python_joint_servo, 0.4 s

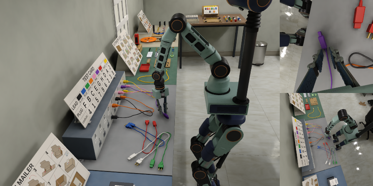R joints 0 37 -6 128 11 21 -138, 372 -32 31, -9 1 -100, 84 53 -7, 23. Torso joints 388. Base. Camera 260 1380 968, 16 -86 -48, -99 -15 -7
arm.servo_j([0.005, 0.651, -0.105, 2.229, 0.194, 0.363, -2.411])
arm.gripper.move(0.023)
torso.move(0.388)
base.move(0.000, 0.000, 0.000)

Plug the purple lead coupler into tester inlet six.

arm.servo_j([0.009, 0.670, -0.100, 2.228, 0.194, 0.342, -2.411])
arm.gripper.move(0.017)
